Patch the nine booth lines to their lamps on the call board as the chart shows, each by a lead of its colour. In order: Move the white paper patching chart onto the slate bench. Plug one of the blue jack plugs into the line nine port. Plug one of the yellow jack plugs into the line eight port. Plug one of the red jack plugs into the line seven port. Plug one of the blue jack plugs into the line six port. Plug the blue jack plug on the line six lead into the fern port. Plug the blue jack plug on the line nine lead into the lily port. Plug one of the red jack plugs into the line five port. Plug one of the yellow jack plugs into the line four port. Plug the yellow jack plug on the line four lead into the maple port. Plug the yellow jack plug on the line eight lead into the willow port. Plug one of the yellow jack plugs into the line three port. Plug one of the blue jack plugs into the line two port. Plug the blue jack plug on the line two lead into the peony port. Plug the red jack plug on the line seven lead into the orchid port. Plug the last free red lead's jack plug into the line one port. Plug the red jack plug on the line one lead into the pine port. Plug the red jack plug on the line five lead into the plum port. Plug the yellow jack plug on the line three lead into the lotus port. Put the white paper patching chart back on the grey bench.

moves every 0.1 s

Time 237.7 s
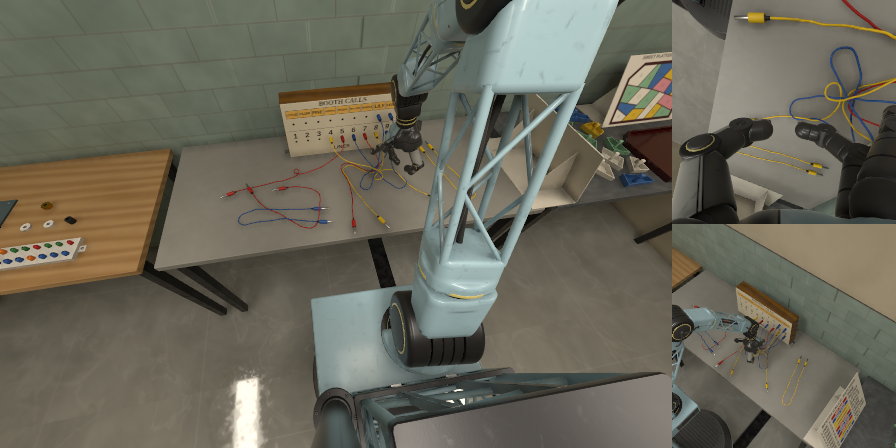C558 R560658408515599496450511586027t500474658i530624657m500524661r470624657e541512324

R554525492504537504500
R552527493505537503500
R549530495505537502500
R546532496506536501500
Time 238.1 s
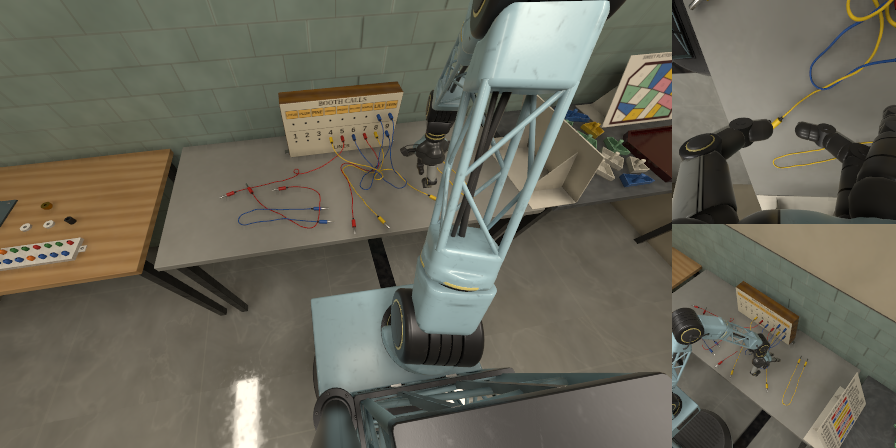C558 R581670405508600497502503600027t500474658i530624657m500524661r470624657e548516332

R542533496506535501500
R533531497506531500500
R524528498505526499500
R513520499504519499500
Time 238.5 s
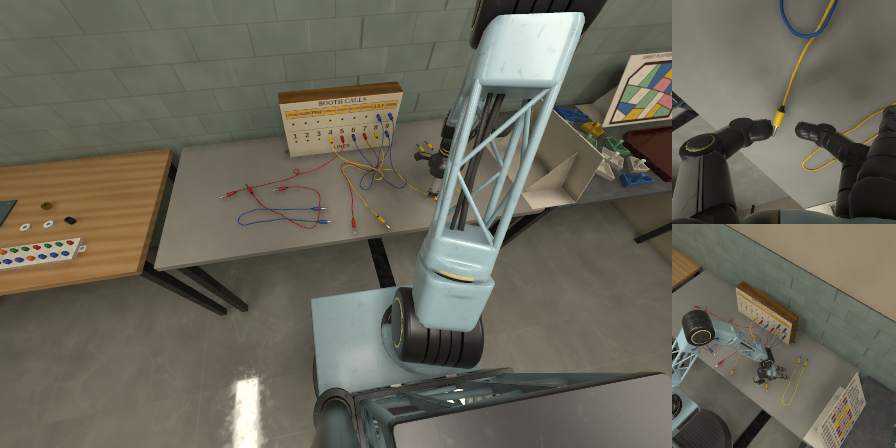C558 R594682404507600500543497590027t500474658i530624657m500524661r470624657e553522341

R506514500502512499500
R502507500501506499500
hold
hold
